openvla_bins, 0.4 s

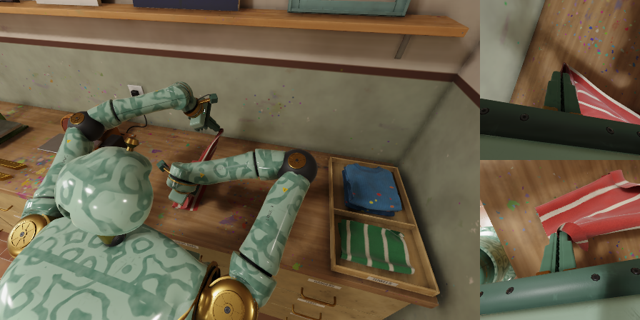R -193 110 779, -22 32 92, 39 -84 38, 2. L -94 -128 885, 50 39 78, -8 91 -40, 2. Base. Camera 738, -1 -73 -68

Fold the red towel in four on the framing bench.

150 137 131 124 125 128 3 162 146 132 130 125 129 0 128 128 128
